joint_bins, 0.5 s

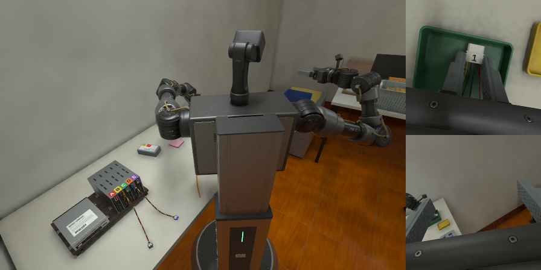R joints 9 62 45 128 -63 4 -81, 481 -438 429, 88 47 -7, 47 -88 -7, 110. L joints 91 15 -124 54 -36 15 -76, 744 171 37, 33 -26 -91, -62 -78 0, 22. Torso joints 692. Base. Camera -592 111 813, 81 3 -59, 0 -100 -6

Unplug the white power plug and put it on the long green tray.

128 128 128 128 128 128 128 255 121 124 127 119 132 130 126 0 128 128 128 128
